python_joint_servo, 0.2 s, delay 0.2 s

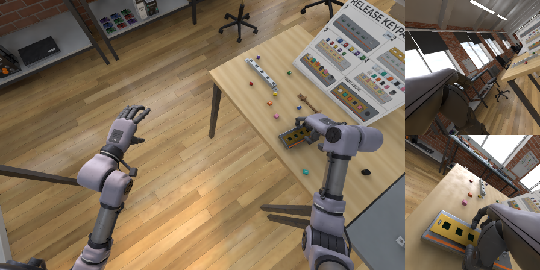R joints 18 20 98 35 -82 -22, 557 -332 21, 0 0 -100, 89 46 0, 21, tips 15 21 109, 23 69 110, 5 45 63, -12 43 56, -28 40 51. L joints -25 11 138 7 -36 6, 427 271 108, 63 -10 -77, -77 5 -63, 96, tips 15 12 123, 26 -105 124, 5 -106 125, -16 -106 122, -40 -102 103. Torso joints 455. Base. Camera 215 11 683, 36 7 -93, 20 -98 0
right.servo_j([0.320, 0.341, 1.716, 0.614, -1.429, -0.376])
right.gripper.move(0.021)
right.move_thumb(0.015, 0.021, 0.109)
right.move_index(0.023, 0.069, 0.110)
right.move_middle(0.005, 0.045, 0.063)
right.move_ring(-0.012, 0.043, 0.056)
right.move_little(-0.028, 0.040, 0.051)
left.servo_j([-0.438, 0.186, 2.410, 0.116, -0.631, 0.112])
left.gripper.move(0.096)
left.move_thumb(0.015, 0.012, 0.123)
left.move_index(0.026, -0.105, 0.124)
left.move_middle(0.005, -0.106, 0.125)
left.move_ring(-0.016, -0.106, 0.122)
left.move_little(-0.040, -0.102, 0.103)
torso.move(0.455)
base.move(0.000, 0.000, 0.000)

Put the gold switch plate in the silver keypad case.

right.servo_j([0.322, 0.341, 1.718, 0.614, -1.433, -0.374])
right.gripper.move(0.022)
right.move_thumb(0.016, 0.020, 0.109)
right.move_index(0.023, 0.070, 0.110)
